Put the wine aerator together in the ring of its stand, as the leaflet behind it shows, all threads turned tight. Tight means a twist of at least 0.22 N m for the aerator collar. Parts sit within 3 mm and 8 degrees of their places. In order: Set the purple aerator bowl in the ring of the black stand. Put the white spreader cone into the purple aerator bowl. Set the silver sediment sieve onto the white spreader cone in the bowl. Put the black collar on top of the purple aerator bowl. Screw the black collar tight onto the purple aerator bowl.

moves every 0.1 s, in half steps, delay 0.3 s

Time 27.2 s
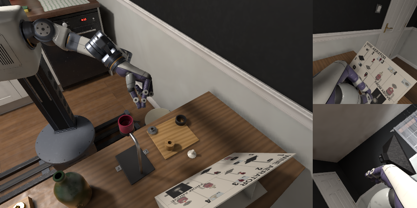C548 R375537343600495494492457410096t515488623i521606624m504606625r487607622l472604602e275601331 L483596344512564425401501484000t514461625i517450625m506456573r490460565l478461559e458622438

L492526499500502502500
hold
hold
Li500498500
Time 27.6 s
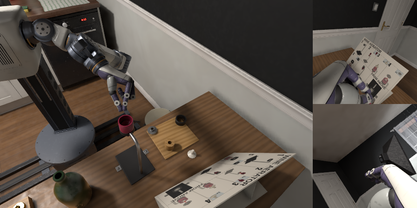C548 R375537343600495494493457410096t515488623i521606624m504606625r487607622l472604602e275601331 L475601343512564425401500485000t514461625i517450625m506456573r490460565l478461559e457625438

hold
hold
hold
hold
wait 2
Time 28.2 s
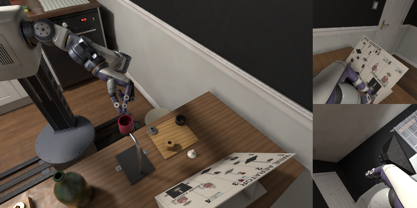C548 R375537343600495494493457410096t515488623i521606624m504606625r487607622l472604602e275601331 L475602343511565424401500486000t514461625i517450625m506456574r490460565l478461559e457625439

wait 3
L502504498502500500500
L504508498t500497499
L504510498502500502500
L502510500
L500510500
L500512500
L500510500
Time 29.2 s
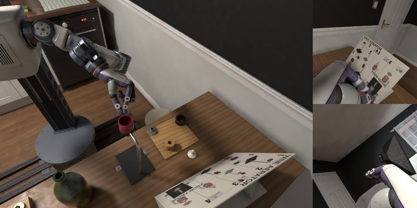C548 R375537343600495494493457410096t515488623i521606624m504606625r487607622l472604602e275601331 L476603343511566425401500486000t514461625i517450625m506456574r490460565l478461559e457625439

L500510500
L500510500
L500510500
L500508500
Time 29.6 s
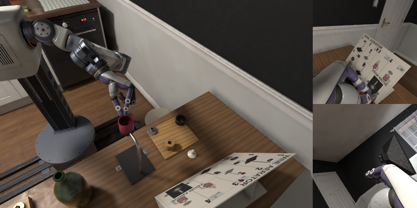C548 R375537343600495494493457410096t515488623i521606624m504606625r487607622l472604602e275601331 L476606343511566425401499486000t514461625i517450625m506456574r490460565l478461559e456626440

hold
hold
hold
hold
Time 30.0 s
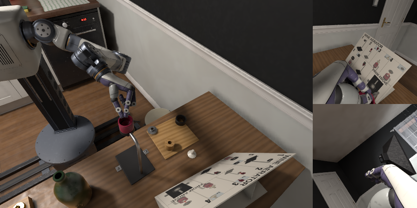C548 R375537343600495494493457410096t515488623i521606624m504606625r487607622l472604602e275601331 L476607343511566425401500486000t514461625i517450625m506456574r490460565l478461559e456627441

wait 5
L500498500
Lt500503499i499493501
Lt500509500i498485502r500500501l501500501
Lt500512499i498482501m500500501
Lt500509500i498484501
Li499492499
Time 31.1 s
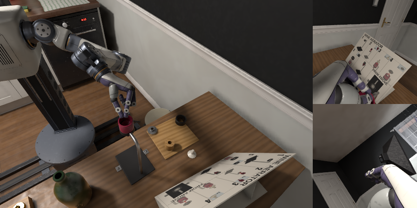C548 R375537343600495494493457410096t515488623i521606624m504606625r487607622l472604602e275601331 L476607343511566425401499486000t514464624i517446626m506456574r490460565l478461559e456627440

Li500499498
L500496504t501500500
L499484516i500501499
L501478536t500507500i499492500
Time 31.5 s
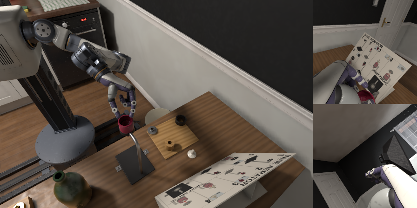C548 R375537343600495494493457410096t515488623i521606624m504606625r487607622l472604602e275601331 L476607343511566425401499486014t514473624i515432626m506456574r490460566l479461560e456627440

L505492564502498500500t500514500i499484500
L509514586504496500500
L514540591504494500500i500492500e483530588
L515560585504494502500
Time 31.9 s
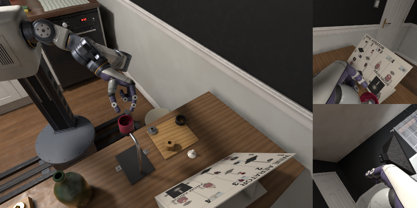C548 R375537343600495494493457410096t515488623i521606624m504606625r487607622l472604602e275601331 L476605350511566426401500485023t515479624i515426626m506456574r490460566l479461560e457625446

L519578579504492502500
L520584573506490501500i500501500
L520586569506488501500
L519588563506490501500e432570548
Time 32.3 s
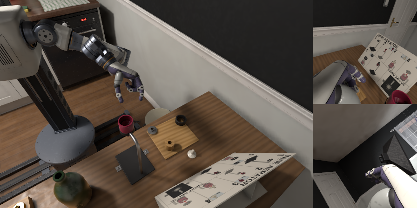C548 R375537343600495494493457410096t515488623i521606624m504606625r487607622l472604602e274601331 L480618370515568428402500480035t515487624i515418625m506456574r490460566l479461560e451635463

L521596558506490501500i500501500e428562548
L520598548506490501500e434548546
L520604540506490501500e438538544
L521604528506490499500e445532533
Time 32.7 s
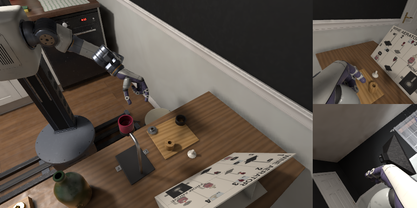C548 R375537344600495494493457410096t515488623i521606624m504606625r487607622l472604602e274601331 L484634382518571432403499474034t515487624i515419625m506456574r490460566l479461560e437649474

L519602514504492500500e455526518
L518596500504492502500e468524505
L513574491
L509550487
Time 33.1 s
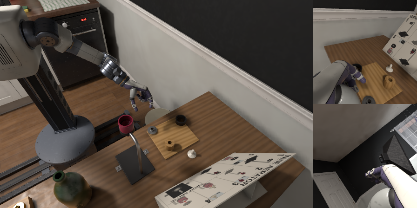C548 R375537344600495494493457410096t515488623i521606624m504606625r487607622l472604602e275601331 L489658388522574436406500467034t515487624i515420625m506456574r490460566l479461560e426656481

L503524492
hold
hold
hold
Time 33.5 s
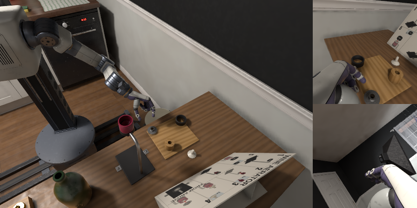C548 R375537343600495494493457410096t515488623i521606624m504606625r487607622l472604602e275601331 L490667386523574437406500466034t515487624i515420625m506456574r490460566l479461560e423659480

L510512497500498500500t500493500i500507500
L519526492t500488500i500512500
L525538488t500489500i500511500
L525542488t500497500i500504499m500500499e503502488
L519538486t500494499i501508498m500500497r500500498l500499498e503502488
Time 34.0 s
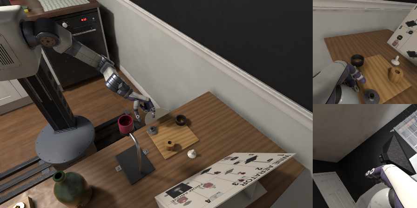C548 R375537344600495494493457410096t515488623i521606624m504606625r487607622l472604602e275601331 L492669386524574437406500465029t515484624i515423626m506456574r490460566l479461560e423660478

L511532487t500502500i500501500m499500500r500501500l500499500e501504488
L505526488t500498500i500504500m499500500r500500499
L503522490t500498501i500501501m500500502r500500501l500500501
L501514494t500490500i500503500
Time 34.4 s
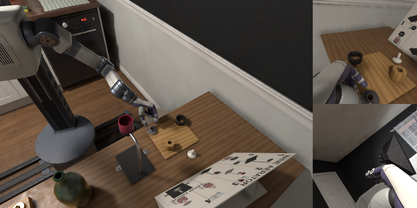C548 R375537343600495494493457410096t515488623i521606624m504606625r487607622l472604602e275601331 L496677383523574437406500465015t515475624i515434624m506456573r490460565l479461559e423661476

L502508498t500496500i500504500
Lt500495500i500504500
Lt500497500i500504500
Lt500498500i500502500
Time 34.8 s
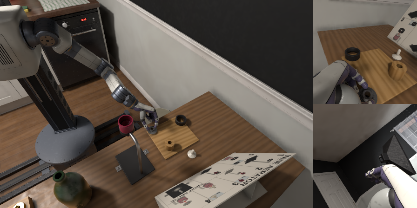C548 R375537343600495494493457410096t515488623i521606624m504606625r487607622l472604602e275601331 L497681381524574437406500465008t515469624i515436625m506457574r490460566l479461559e422662474

Lt501495498i501505498m500500498r500500498l500500499
Lt500497499i500504499m500500497r500500497l500500497
Lt500496499i500504499m500500497
Li500502500m500500497r500500497
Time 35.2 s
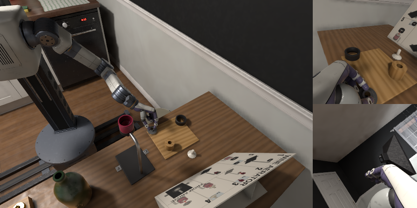C548 R375537343600495494493457410096t515488623i521606624m504606625r487607622l472604602e275601331 L497681381524574437406500465004t515467624i516440625m506456574r490460566l479461559e422662474

Lt500497499m500500497r500500497l501499498
Lt499499500r500500498
L500500500t499503500i499498500m500500501r500500501l501500501
Lt499507501i499494501m500500502l500500502
Lt499508501i499492501m500499503r500500502l500500503
L500500500t499508501i499493501m500500502r500500502l500500502
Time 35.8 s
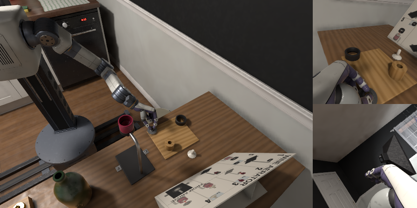C548 R375537343600495494493457410096t515488623i521606624m504606625r487607622l472604602e275601331 L497681381524574437406500465000t516463623i516443624m506456569r490460561l479460556e422662474

Lt500504501i500497500m500500502r500500502
Lt500501500i500499500r500500502l500501501
L502488502m500500502r500500502
L506470503
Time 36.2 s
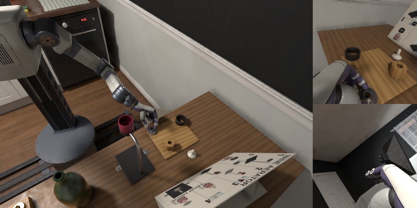C548 R375537343600495494493457410096t515488623i521606624m504606625r487607622l472604602e275601331 L497681381523574437406500465011t515472624i515435625m507456572r490460564l479460558e422662474

L523454492500498498500t500512500i500488500
L548446472496496498500t500515500i500485500e545480464
L570450452494496499500
L583456443492494497500
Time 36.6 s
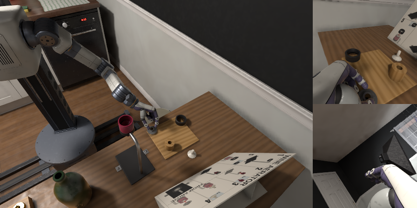C548 R375537343600495494493457410096t515488623i521606624m504606625r487607622l472604602e275601331 L498677382524574437406500465012t515472624i515434625m507456574r490460566l479461559e425660473

L589464438490492495500
L589474438489492493500
L589484440489494493500e533474419
L587496442490494495500e531472419
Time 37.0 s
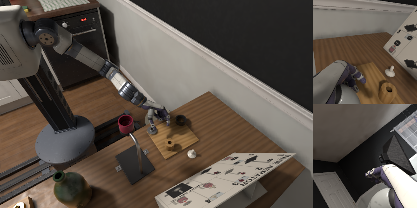C548 R375537343600495494492457410096t515488623i521606624m504606625r487607622l472604602e275601331 L515666370528570434408500460033t515486624i515420625m507456575r490460566l479461559e435656459

L572508452492494497500e520476426
L547522464496496496500e507488443
L524522478498498496500e499494466
L507514489
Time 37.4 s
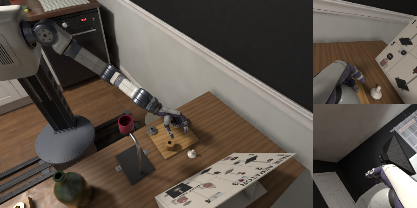C548 R375537343600495494492457410096t515488623i521606624m504606625r487607622l472604602e275601331 L533665358533564431410500457034t515487624i515420625m507456575r490460566l479461559e441651443

hold
L498504500
hold
L506508499t500488500i500512500
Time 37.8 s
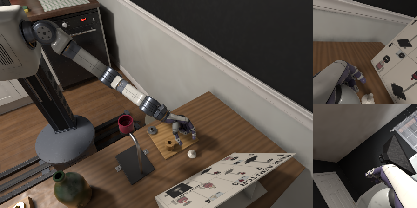C548 R375537343600495494493457410096t515488623i521606624m504606625r487607622l472604602e275601331 L536667355535563431410501456034t515487624i515420625m507456575r490460566l479461559e441650438

L514516497t500487500
L521526492498498502500t500488500i500512500
L525534488t500497500
L525538486t500498500
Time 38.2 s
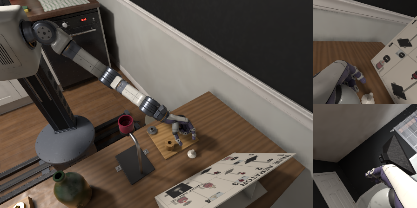C548 R375537343600495494493457410096t515488623i521606624m504606625r487607622l472604602e275601331 L537668355535563431410501456025t515481624i515426626m507456575r490460566l479461559e441650437

L519536484t501500500i500503499
L513530487t501495499i501507498m500500498r500500499l500500499
L509526487t500499500i500502500m500501500r499500500l501500500
L505520490t500496499i500504499m500500498r500500499l500500499
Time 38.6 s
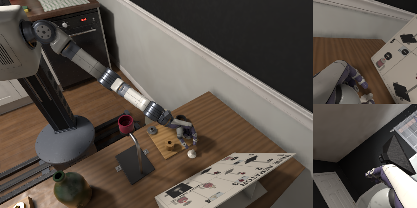C548 R375537343600495494492457410096t515488623i521606624m504606625r487607622l472604602e275601331 L542676352535563430411500455014t515474624i515434626m507456575r490460566l479461559e441647430

L503512494t499498501i499501501m500500501r500500501l500500501
Lt500497501i500502501
Lt500497501i500502501
Lt500495500i501505500
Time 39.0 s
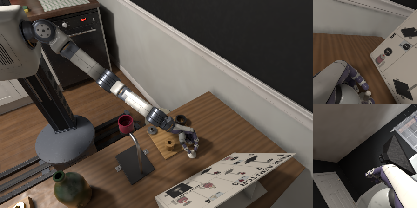C548 R375537343600495494493457410096t515488623i521606624m504606625r487607622l472604602e275601331 L543681350535563430411500455007t515470624i516439625m507456573r490460565l479461559e441646426

L500500500t500494500i501506500
Lt500494500i501506500
Lt500497499i500503499r500500499
Lt500493497i501507497m500500498r500499498l501500498
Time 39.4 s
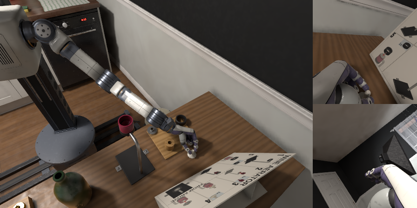C548 R375537344600495494493457410096t515488623i521606624m504606625r487607622l472604602e275601331 L544681350535563430411500455003t515467625i516442626m507456574r490460566l478461560e441646426

Lt501488495i502511495m500500497r500500497
Lm500500497r500500497l501500497
L498490500t501489497m500500497r500500497
L496470500t501491498i501510497m500500497r500500497l501500497
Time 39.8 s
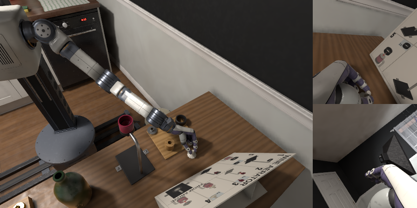C548 R375537343600495494493457410096t515488623i521606624m504606625r487607622l472604602e274601331 L544681350535563431411500455001t515465624i516443626m507456573r490460565l479461558e441646426

L490446499500502500500i501509497m500500497r500500497
L482424498500504500500m500500497r500500497l500500498
L472408496500506500500t501492497m500500497r500500497l500500498e511500535
L464404497500508500500i501508497m500500497e515496535
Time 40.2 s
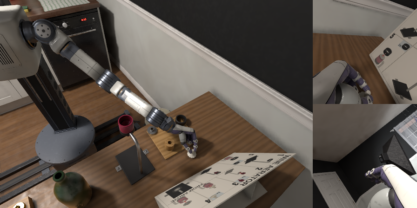C548 R375537343600495494493457410096t515488623i521606624m504606625r487607622l472604602e274601331 L543675350535563430411500455000t515465624i516443626m507456569r490460561l480461555e442646428

L457402496502508500500t501492498m500500497r500499498l500499498e515492529
L453402494502510500500l500499499
L451406494500510502500
L449408494500512502500i501507498r499498499l500499500
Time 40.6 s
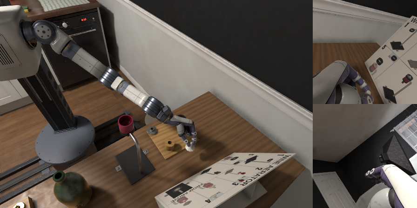C548 R375537343600495494493457410096t515488623i521606624m504606625r487607622l472604602e275601331 L536658349532563429409500459001t515465624i516443625m507456566r491460558l479461553e444646434

L447406494500512500500
L445410495500512500500e517478507
L441410493500512502500
L439414493500512502500
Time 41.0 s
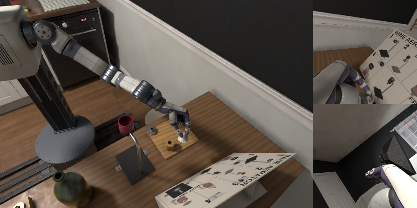C548 R375537343600495494493457410096t515488623i521606624m504606625r487607622l472604602e275601331 L526638348527564428406500465001t515465625i516443625m507456564r490458557l479459552e446643436

L435416492500512502500
L433420492502512500500
L427422492502512500500
L423426493500510502500e510474481
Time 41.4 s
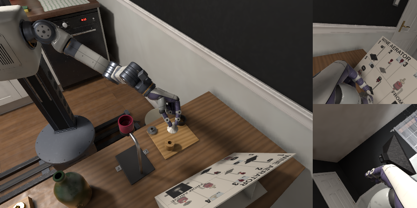C548 R375537344600495494493457410096t515488623i521606624m504606625r487607622l472604602e275601331 L513620347521564426404500473001t515465625i516443626m507456564r490458557l478459552e449639436

L417434491500510502500
L413442491500510500500
L411466490500508500500
L413494489500506502500
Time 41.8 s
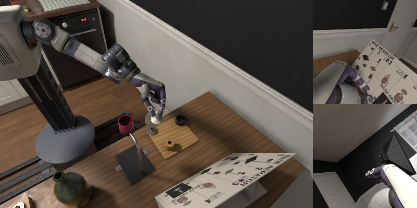C548 R375537343600495494493457410096t515488623i521606624m504606625r487607622l472604602e275600331 L498604345515564425402499480001t515465625i516443626m507456564r490458557l478459552e451634431

L431518490500506502500
L459534493
L486532499e495516514
hold
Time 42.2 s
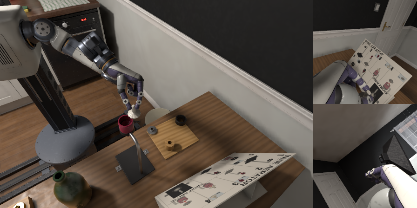C548 R375537343600495494493457410096t515488623i521606624m504606625r487607622l472604602e274601331 L479599344511564424401499485001t515465625i516443626m507456564r490458557l478459552e449636427

hold
hold
L500500500
L500502500t502489497i502512496
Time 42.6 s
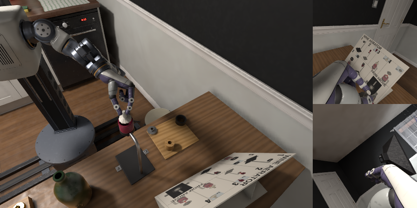C548 R375537344600495494493457410096t515488623i521606624m504606625r487607622l472604602e275601331 L476604343510564424401499486001t515465625i516443626m507456564r490458557l478459552e448638429

L502508498500500504500t502486495i502515494m500499499
L502510498l500499499
L502510498t502485495r500499499
L500510500
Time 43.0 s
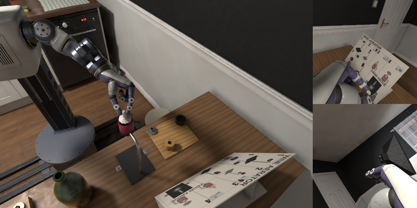C548 R375537343600495494493457410096t515488623i521606624m504606625r487607622l472604602e275601331 L476605343509564424401498486000t515465625i516443625m507456564r490458557l478459552e448638429

L500512500
L500510500
L500510500
L500510500
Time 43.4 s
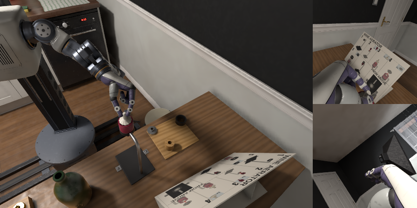C548 R375537343600495494493457410096t515488623i521606624m504606625r487607622l472604602e275601331 L476606343509565424401497486001t515465624i516444625m507455563r490457556l478458551e447639429

L500512500
L500510500
L500510500
L500510500
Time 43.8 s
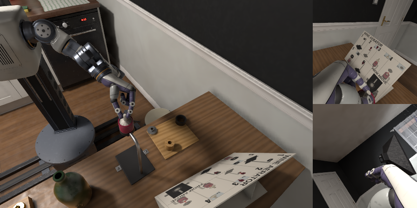C548 R375537343600495494493457410096t515488623i521606624m504606625r487607622l472604602e275601331 L476609343509565424401497486001t515465624i516444625m507455563r490457556l478458551e447641431

L500510500
L500508500
hold
hold
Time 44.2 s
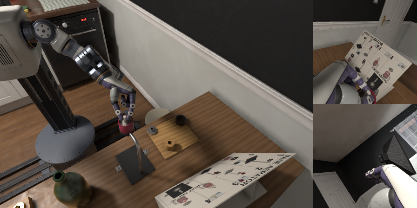C548 R375537343600495494493457410096t515488623i521606624m504606625r487607622l472604602e275601331 L476611343509565424401497486001t515465624i516444625m507455563r490457556l478458551e446642431

L500502500t501492498i501507498
Lt499500500i500501500
Lt500502500i500498500
Lt500504500i500496500
Lt500506499i499493499m500500502r500501502l500501501
Lt500505500i499493500r500500504l501502505
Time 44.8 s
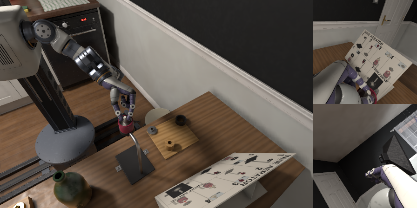C548 R375537344600495494493457410096t515488623i521606624m504606625r487607622l472604602e275601331 L476611343509564424401497486003t515467625i516442626m507455563r490457556l478458551e446642432

Lt500502500i499496500m500502505r500501504l500501503
L498496502m500503506r500503504l501501505
L495484512m499501507r500502504l500501504
L490476529t500505500i500494500r500501505
